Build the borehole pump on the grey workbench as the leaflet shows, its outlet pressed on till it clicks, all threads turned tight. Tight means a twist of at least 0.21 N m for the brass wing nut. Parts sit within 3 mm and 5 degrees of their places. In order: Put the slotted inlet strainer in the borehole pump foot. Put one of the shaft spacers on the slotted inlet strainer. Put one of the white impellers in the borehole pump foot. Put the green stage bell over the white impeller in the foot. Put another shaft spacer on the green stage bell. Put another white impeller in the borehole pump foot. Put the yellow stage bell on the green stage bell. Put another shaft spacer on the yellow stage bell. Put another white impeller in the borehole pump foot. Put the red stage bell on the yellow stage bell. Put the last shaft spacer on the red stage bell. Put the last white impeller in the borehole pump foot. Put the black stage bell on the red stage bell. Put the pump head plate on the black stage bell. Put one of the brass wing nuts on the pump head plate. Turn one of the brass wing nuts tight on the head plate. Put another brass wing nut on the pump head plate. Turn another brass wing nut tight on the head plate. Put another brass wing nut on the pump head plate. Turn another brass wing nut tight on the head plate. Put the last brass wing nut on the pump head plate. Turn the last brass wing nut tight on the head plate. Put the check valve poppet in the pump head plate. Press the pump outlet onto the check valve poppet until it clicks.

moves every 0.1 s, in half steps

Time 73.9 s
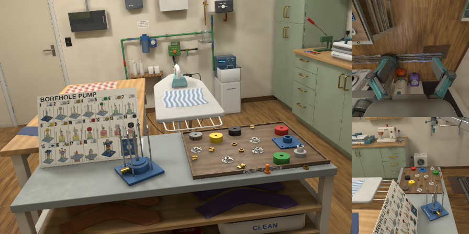C520 R706557510500600500600500509096e693507490

R500500500500500500475
R493502503
R480506506500498500500
R457514511500496500500
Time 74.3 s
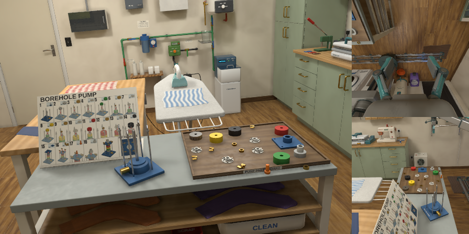C520 R704557510500600500600500510074e692508490

R430522520500494500500
R404530527500492500500
R387536531500492500500
R376540535500490500500
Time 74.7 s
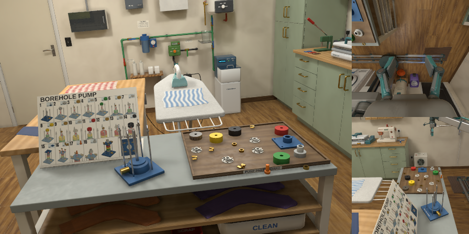C520 R691561514500600500599500513071e679512493

R372540536500490500500
R372540536500490500500
R372540536500490500500
R372542536500490500500
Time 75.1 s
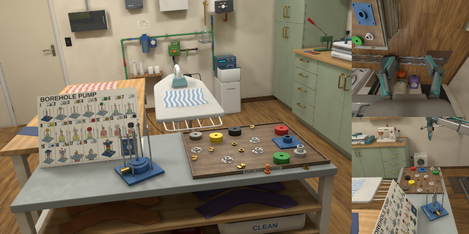C520 R667569521501600500598500520071e660518498

R370542536500488502500
R370542536500488502500
R372540536502490502500
R372540536502490500500
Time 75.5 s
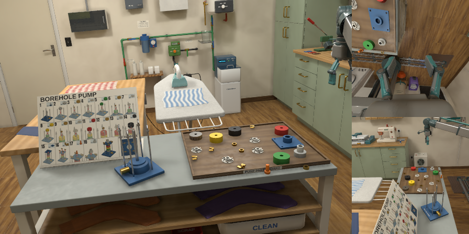C520 R646576527500600500597500526071e641524503

R372540536500490500500
R370540536500490500500
R370542536500490500500
R372542536500490500500
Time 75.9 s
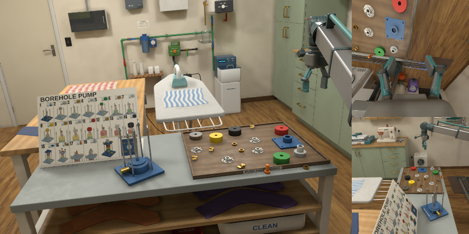C520 R624583533501600500595500531071e622530509

R372540536500490500500
R372540536500488502500
R372542536502488502500
R372542536502490502500
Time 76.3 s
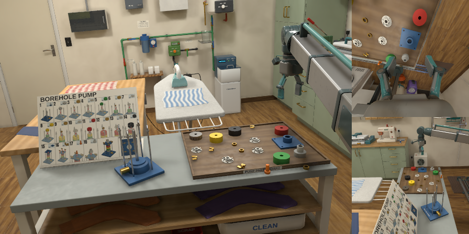C520 R603590539500600500593500537071e603536514

R370540536500490500500
R370540536500490500500
R372542536500490500500
R372542536500490500500
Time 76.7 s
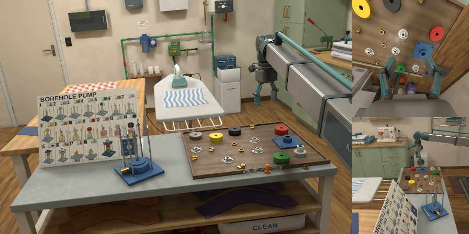C520 R581597546500600500590500543071e584542520

R372540536500490500500
R370540536500488500500
R372540536502488502500
R372540536502488502500
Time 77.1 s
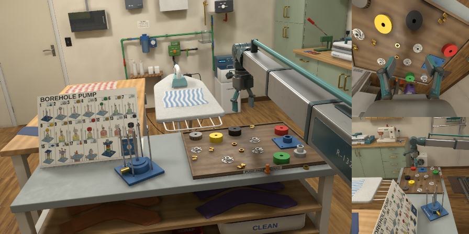C520 R562603551501600500588500548071e565548526

R372540536500490502500
R370542536500490500500
R372542536500490500500
R370540536500490500500
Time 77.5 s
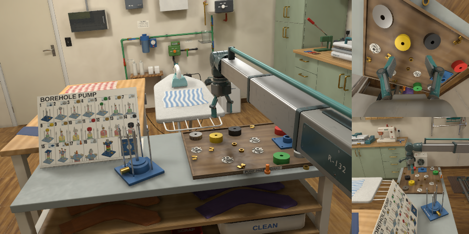C520 R541610557500600500585500553071e545554533

R372540536500490500500
R376540535500490500500
R385538533500490502500
R404530527502492502500
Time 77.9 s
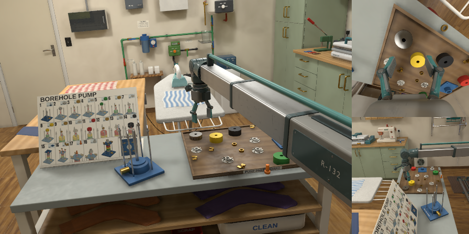C520 R518617564500600499581500558071e526560539

R431520518
R459512512
R481506504500498500500
hold
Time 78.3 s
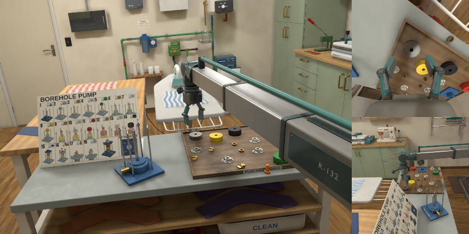C520 R511619566500600500580500560071e518563542

hold
R500500500
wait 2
R502512500
R504524501
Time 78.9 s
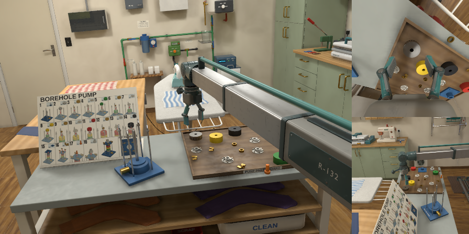C520 R511620566500600500580500560071e518563542

R506548501
R506562501
R506566501
R504558501
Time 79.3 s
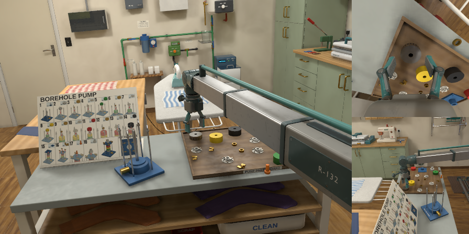C520 R512628566500600500580500560071e519571542

R502548500
R500536500
R500524500
hold
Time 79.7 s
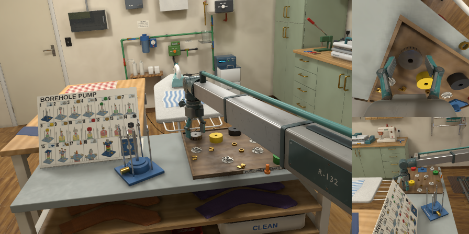C520 R512635566500600500580500560071e519577542

hold
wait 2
R500500500500500500482
hold
hold
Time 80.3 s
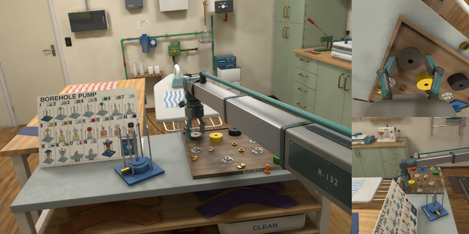C520 R512636566500600500580500560068e519578542

hold
hold
hold
R500500500500500500495
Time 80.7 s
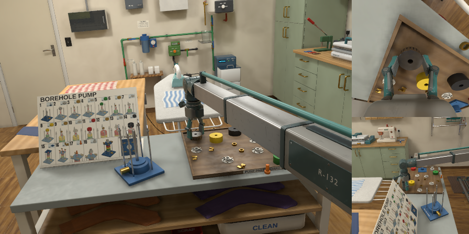C520 R512635566500600500580500560057e519578542

hold
hold
hold
R500486500
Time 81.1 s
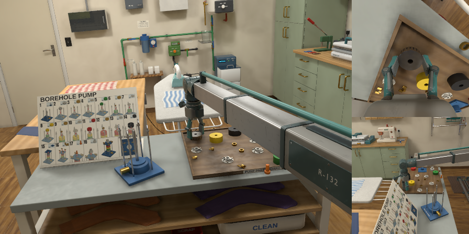C520 R512635566500600500580500560057e519578542

R500470500
R496436497
R490410490
R475390472500502500500
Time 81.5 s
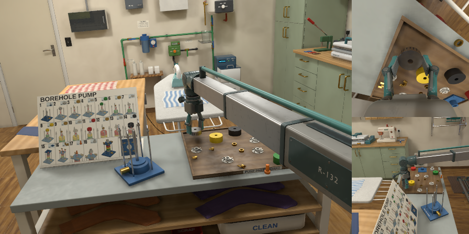C520 R512627566500600500580500560057e519570542

R457386452
R439396432500502500500
R427410419500504500500
R421418412
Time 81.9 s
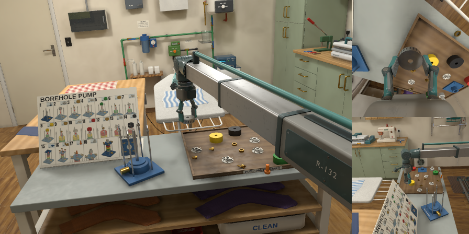C520 R504611558500600500581500559057e511554532

R419424409500504500500
R417422409500504500500
R417424409
R417424409500504500500
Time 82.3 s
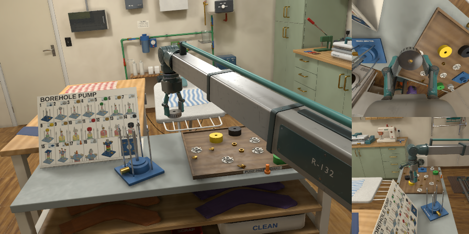C520 R489597541500600501582499557057e499543518

R417426407498504500500
R416432405
R412442402498504502500
R409458399500504502500
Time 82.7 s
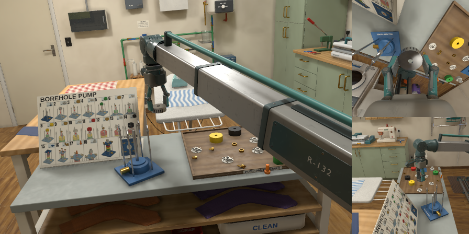C520 R477586527501600500583499556057e487533504

R407472397
R411488399500504500500
R417498409
R433504429
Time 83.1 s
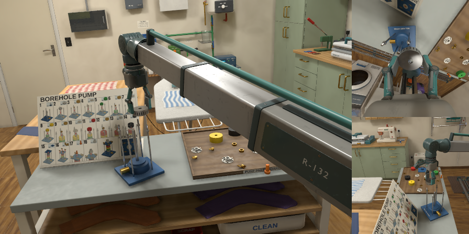C520 R460582509500600500585500553057e474530488

R453504449
R475502472
hold
hold
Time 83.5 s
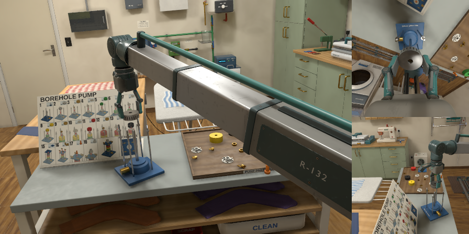C520 R454582502500600500585500553057e468530482

hold
R502500500500502500500
hold
hold
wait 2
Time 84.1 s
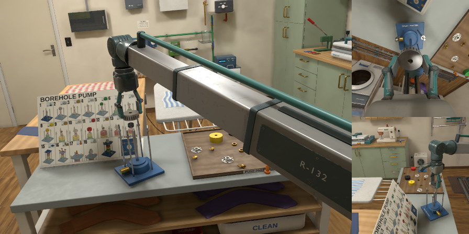C520 R454582502500600500585500552057e469530482

R502510500
R502524500
R504548501
R502564500
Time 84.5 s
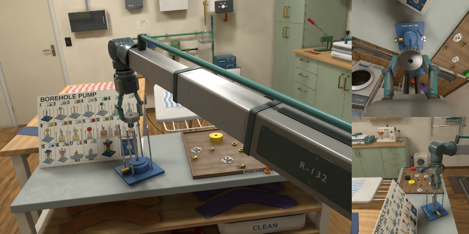C520 R454586502500600500585500552057e469533482

R502570500
R500564500
R500552500
R500540500
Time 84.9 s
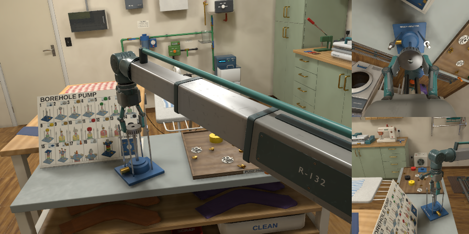C520 R455597502500600500585500552057e469543482

R500538500
R500546500
R500564500
R500576500
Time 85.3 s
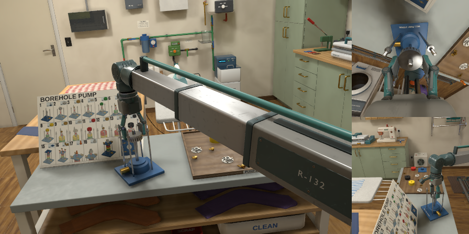C520 R455604502500600500585500552057e469550482

R500580500
R500574500
R500554500
R500536500
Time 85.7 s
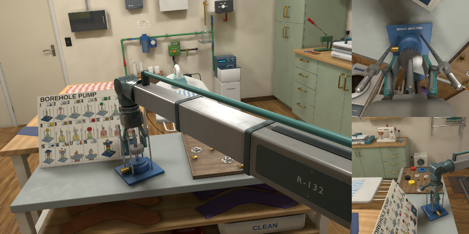C520 R455617502500600500585500552057e469561482

R500518500
hold
hold
hold
R500500500500500500510
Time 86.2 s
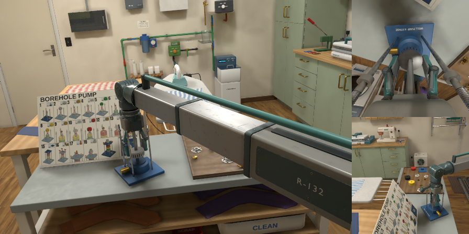C520 R455619502500600500585500552057e469563482

hold
hold
hold
hold
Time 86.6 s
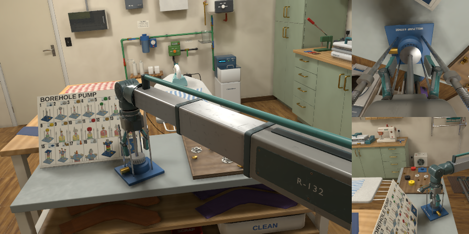C520 R455619502500600500585500552067e469563482

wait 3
R500488500
R500472500
R500442500
R500414500
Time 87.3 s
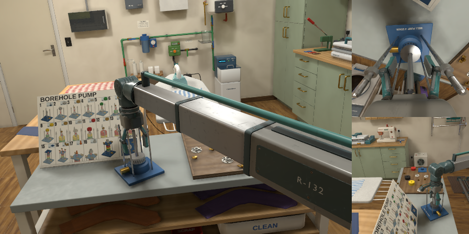C520 R455615502500600500585500552067e469560482

R500386500
R506374501
R527376506
R554392514
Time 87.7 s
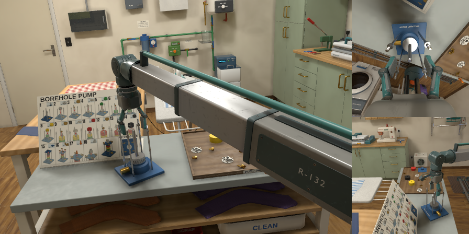C520 R456596502500600500585500552067e470542482

R588428521
R613466526
R629498529
R633518530
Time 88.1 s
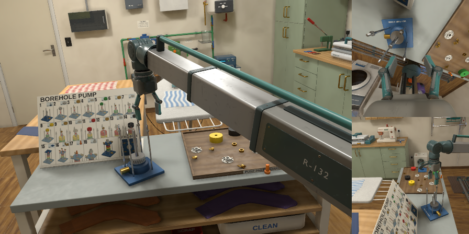C520 R472587506500600500585500552067e485535485

R630534532
R628546531
R624554530
R623558528
